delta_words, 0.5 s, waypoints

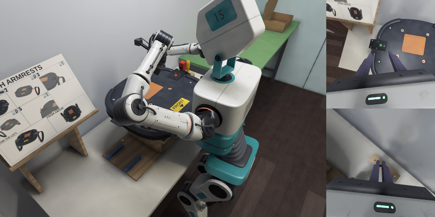R -105 970 1414, -35 94 1, 10 3 99, 10. L -121 584 803, -43 89 14, 31 0 95, 61. Base. Camera 1057, -2 66 75, 100 3 0

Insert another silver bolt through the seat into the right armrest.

R right 50 up 119 near 49 tipnear 1 ccw 30 tipleft 9 close 10 B500500500
